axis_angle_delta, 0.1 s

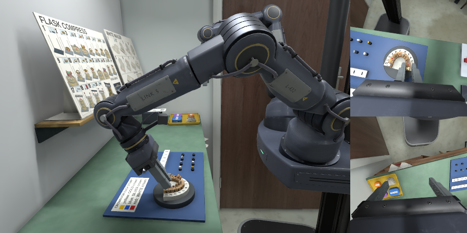R 411 -204 259, 0 0 -100, 0 100 0, 110. L 467 375 68, -49 -11 -87, -23 97 0, 15. Camera 325 804 368, 24 -93 -27, -97 -23 -5

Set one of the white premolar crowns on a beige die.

right position: 0.0 0.0 0.0
left position: -0.1 -0.7 1.5; rotation: 0.23 -0.97 -0.09 0.1
